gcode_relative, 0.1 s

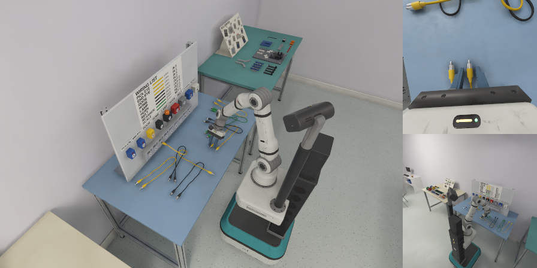R 448 -32 16, 7 46 -89, 99 -15 0, 27. Base. Camera -20 948 1254, 34 -60 -72, -87 -49 0

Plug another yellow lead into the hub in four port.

G4 P0
